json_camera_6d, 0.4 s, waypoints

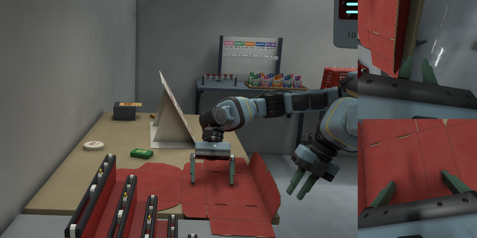R 104 192 1179, -4 92 -38, -100 -4 1, 109. L 318 200 1029, -46 86 23, 89 45 10, 23. Base. Camera 484, 4 -97 -24
{"right": {"position": [0.104, 0.192, 1.179], "rotation": [0.006, -0.378, -0.926, -0.999, -0.044, 0.011], "gripper": 0.109}, "left": {"position": [0.318, 0.200, 1.029], "rotation": [0.016, -0.247, 0.969, 0.887, 0.451, 0.100], "gripper": 0.023}, "base": [0.000, 0.000, 0.000]}

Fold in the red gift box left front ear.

{"right": {"position": [0.105, 0.211, 1.181], "rotation": [0.002, -0.368, -0.930, -0.999, -0.041, 0.014], "gripper": 0.110}, "left": {"position": [0.288, 0.239, 0.998], "rotation": [0.016, -0.243, 0.970, 0.890, 0.446, 0.098], "gripper": 0.026}, "base": [0.000, 0.000, 0.000]}
